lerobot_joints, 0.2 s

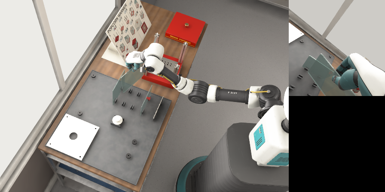R joints 65 14 64 -1 -91 9, 667 -391 284, 0 -4 -100, 94 -35 1, 0, tips 15 42 123, 16 56 125, 3 52 124, -12 47 120, -28 51 110. Torso joints 342. Base. Camera 667 549 1583, -5 -52 -86, -100 -4 8
{"j1.pos": 65.1, "j2.pos": 13.9, "j3.pos": 64.3, "j4.pos": -1.4, "j5.pos": -90.8, "j6.pos": 8.8, "grip.pos": 0, "thumb_x.pos": 15.0, "thumb_y.pos": 41.5, "thumb_z.pos": 123.4, "index_x.pos": 16.5, "index_y.pos": 55.8, "index_z.pos": 125.4, "middle_x.pos": 3.3, "middle_y.pos": 51.6, "middle_z.pos": 123.8, "ring_x.pos": -12.2, "ring_y.pos": 46.6, "ring_z.pos": 119.9, "little_x.pos": -28.0, "little_y.pos": 50.6, "little_z.pos": 109.6, "t1.pos": 342.0, "forward.pos": 0.0, "left.pos": 0.0, "turn_left.pos": 0.0}

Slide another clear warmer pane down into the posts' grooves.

{"j1.pos": 70.1, "j2.pos": 15.0, "j3.pos": 64.2, "j4.pos": -7.9, "j5.pos": -97.3, "j6.pos": 11.8, "grip.pos": 0, "thumb_x.pos": 15.0, "thumb_y.pos": 69.5, "thumb_z.pos": 109.4, "index_x.pos": 20.0, "index_y.pos": 36.3, "index_z.pos": 117.1, "middle_x.pos": 4.1, "middle_y.pos": 46.2, "middle_z.pos": 121.1, "ring_x.pos": -12.2, "ring_y.pos": 45.5, "ring_z.pos": 119.8, "little_x.pos": -27.9, "little_y.pos": 50.9, "little_z.pos": 109.6, "t1.pos": 342.0, "forward.pos": 0.0, "left.pos": 0.0, "turn_left.pos": 0.0}
